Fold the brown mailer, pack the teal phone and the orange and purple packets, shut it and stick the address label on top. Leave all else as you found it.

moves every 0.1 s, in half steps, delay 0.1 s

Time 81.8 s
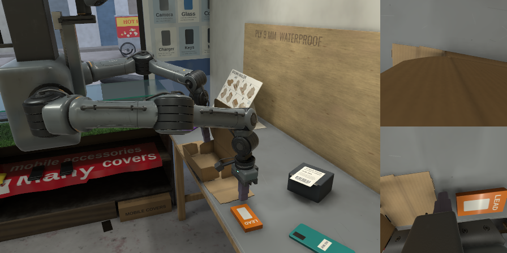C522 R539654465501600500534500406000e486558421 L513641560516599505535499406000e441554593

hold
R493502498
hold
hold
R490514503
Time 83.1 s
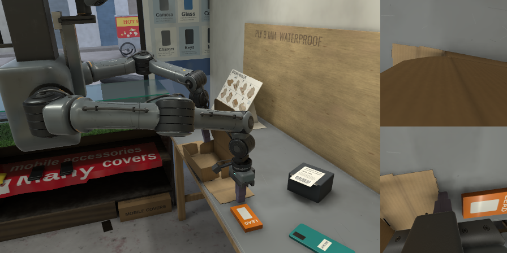C522 R537658467501600499533498406000e486560423 L513641560516599506535500406000e441554593

R490492513
R490484513
R490476513505498503500e500478497
R490472516512498506500e499480486
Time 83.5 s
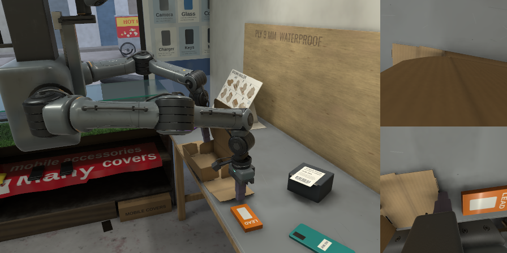C522 R537655468500600499534498406000e486559423 L513641560516599506535500406000e441554593

R489472519522500508500
R486472521529500510500
R485472527531500511500
R482482532534498514500
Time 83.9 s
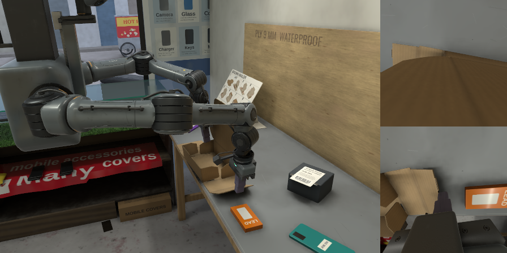C522 R536648471495599514533515407000e485556418 L513641560516599506535500406000e441554593

R483492536537498514500
R480502539536500513500
R480508536531500511500
R482510529525500509500
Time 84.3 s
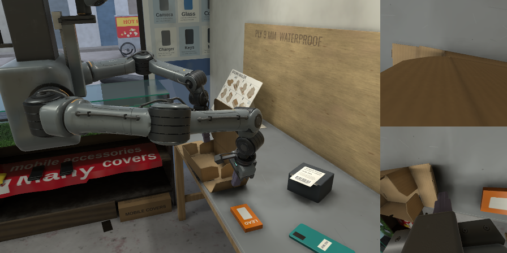C522 R534646478486592538531540414000e484560412 L513641560516599506535500406000e441554592

R486510524518500506540
R490508516508500504540
R492506506503500500540
R494504502501500502540
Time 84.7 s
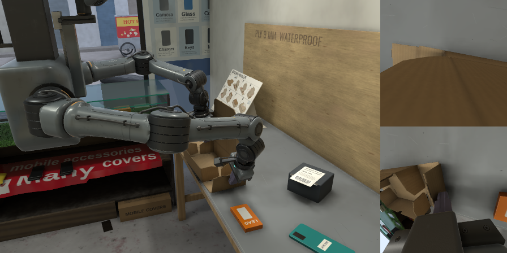C522 R532647482483587547530550418000e483564410 L513641560516599506535500406000e441554593

R494504499501500502540
R494502499500500500537
hold
hold
